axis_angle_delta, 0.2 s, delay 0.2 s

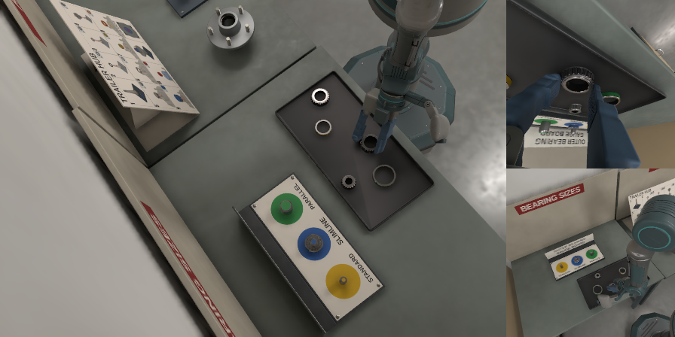R 492 177 32, 51 19 -84, -8 98 18, 49. Camera 930 335 1254, -15 -29 -94, -63 76 -14

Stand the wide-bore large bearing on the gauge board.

position: 3.9 -1.0 3.7; rotation: 0.17 -0.06 -0.98 2.6; gripper: 3.6
